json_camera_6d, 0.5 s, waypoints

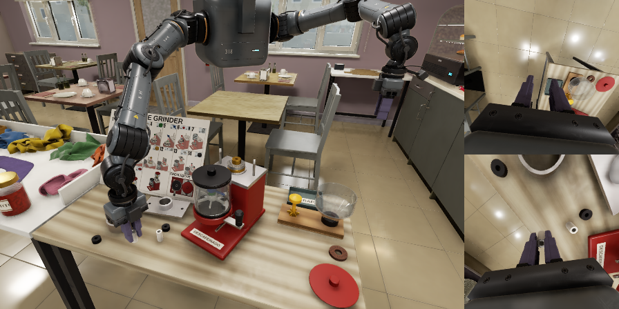R -280 225 696, -1 88 47, 64 -36 68, 16. L 509 -139 842, -1 88 47, -30 45 -84, 34. Base. Camera 1344, 1 -88 -47
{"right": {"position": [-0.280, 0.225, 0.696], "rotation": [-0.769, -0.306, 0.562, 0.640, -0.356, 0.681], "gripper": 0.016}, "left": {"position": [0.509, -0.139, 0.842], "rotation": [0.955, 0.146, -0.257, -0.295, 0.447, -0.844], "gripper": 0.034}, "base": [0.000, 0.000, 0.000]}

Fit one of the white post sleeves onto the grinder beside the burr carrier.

{"right": {"position": [-0.168, 0.082, 0.728], "rotation": [-0.927, -0.182, 0.327, 0.374, -0.436, 0.818], "gripper": 0.010}, "left": {"position": [0.509, -0.140, 0.841], "rotation": [0.955, 0.144, -0.257, -0.295, 0.446, -0.845], "gripper": 0.034}, "base": [0.000, 0.000, 0.000]}
